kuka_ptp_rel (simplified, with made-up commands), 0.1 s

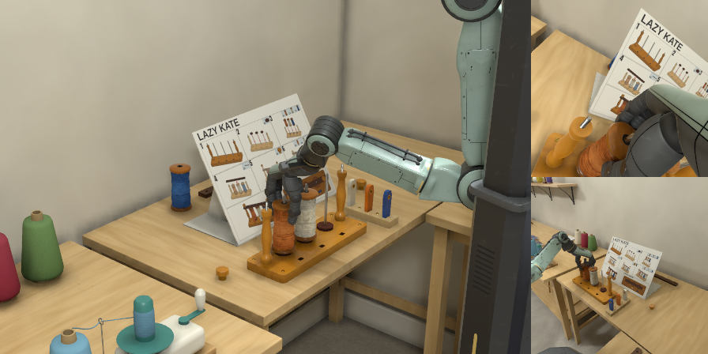R joints -39 -14 122 -26 -81 43, 424 179 127, 2 0 -100, 99 -11 2, 40, tips 20 23 149, 30 84 150, 9 82 150, -14 52 68. Torso joints 751. Base. Camera -1031 1343 1013, 73 -56 -39, -60 -80 1

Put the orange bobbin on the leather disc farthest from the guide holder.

GRIP(26.7)
SET_thumb({thumb_x -0.5, thumb_y -5.0, thumb_z 0.5})
SET_index({index_x 0.5, index_y 3.0, index_z 0.5})
SET_middle({middle_x 0.0, middle_y 2.5, middle_z 0.5})
